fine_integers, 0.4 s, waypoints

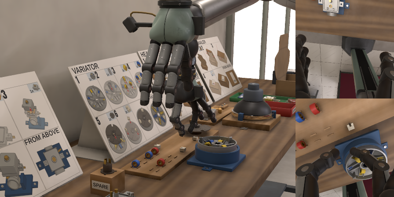R 547 -180 953, -2 -6 -100, -34 -94 6, 18, tips 0 -19 145, 23 98 133, 0 17 147, -23 98 133. L 414 255 1152, 0 0 -100, 0 -100 0, 126, tips 0 76 145, 23 -74 147, 0 -74 147, -23 -74 147. Base. Camera 110 1018 1309, 41 -89 -21, -91 -42 0
54704,-17978,95341,30323,-5394,-213,1774,0,-1867,14451,2303,9774,13300,0,1676,14663,-2303,9775,13299,41446,25453,115173,-31411,-15,24,12610,0,7572,14487,2303,-7407,14654,0,-7407,14654,-2303,-7407,14654,0,0,0

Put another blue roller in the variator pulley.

62362,-12386,93834,30840,-970,70,1750,0,-1938,14449,2303,10264,12911,0,1719,14662,-2303,10266,12910,41395,25502,115181,-31423,-15,16,12610,0,7572,14487,2303,-7407,14654,0,-7407,14654,-2303,-7407,14654,-2,2,2
